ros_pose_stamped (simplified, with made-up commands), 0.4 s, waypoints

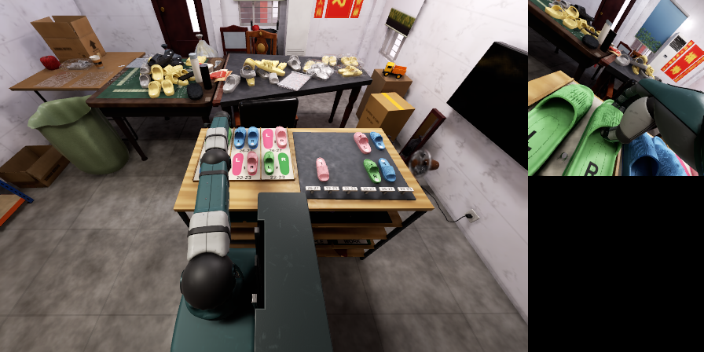R 175 -843 58, 12 -21 -97, -1 -98 21, 39, tips 15 19 124, 21 73 126, 4 72 125. Base. Head -90 50. Camera -60 95 746, 0 -64 -77, -100 0 0
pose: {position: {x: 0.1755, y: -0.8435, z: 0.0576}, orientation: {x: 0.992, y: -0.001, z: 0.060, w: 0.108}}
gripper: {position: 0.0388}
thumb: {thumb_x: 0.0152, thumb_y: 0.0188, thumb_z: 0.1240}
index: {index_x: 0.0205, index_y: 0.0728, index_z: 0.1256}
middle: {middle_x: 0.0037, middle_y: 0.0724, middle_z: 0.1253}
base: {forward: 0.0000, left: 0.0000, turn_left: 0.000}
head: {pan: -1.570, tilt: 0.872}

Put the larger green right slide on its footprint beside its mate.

pose: {position: {x: 0.1746, y: -0.8434, z: 0.0561}, orientation: {x: 0.992, y: -0.001, z: 0.059, w: 0.108}}
gripper: {position: 0.0239}
thumb: {thumb_x: 0.0156, thumb_y: 0.0254, thumb_z: 0.1235}
index: {index_x: 0.0204, index_y: 0.0657, index_z: 0.1241}
middle: {middle_x: 0.0038, middle_y: 0.0681, middle_z: 0.1240}
base: {forward: 0.0001, left: 0.0000, turn_left: 0.000}
